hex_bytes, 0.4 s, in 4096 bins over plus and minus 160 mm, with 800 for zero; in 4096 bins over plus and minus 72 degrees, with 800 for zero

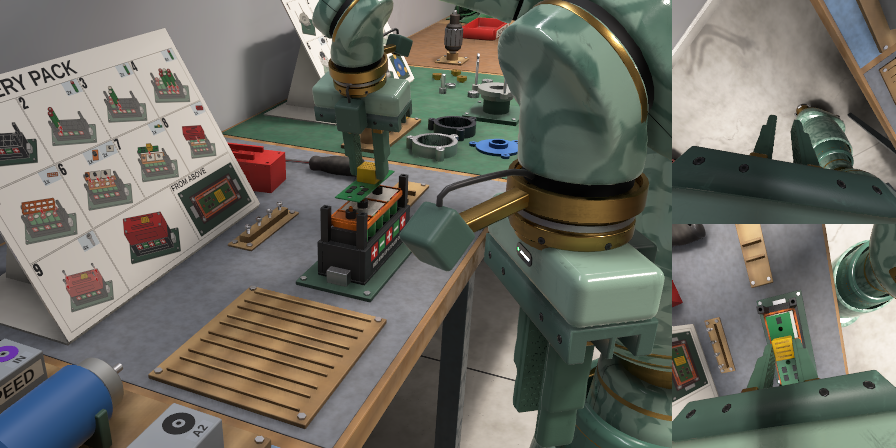R 42 342 906, 11 97 23, 90 0 -43, 25. L 124 291 360, 0 100 0, -19 0 98, 21. Base. Camera 467, 0 42 91, 100 0 0

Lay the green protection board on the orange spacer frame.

7F580881D800800800D56800800800800800800CE0800800800
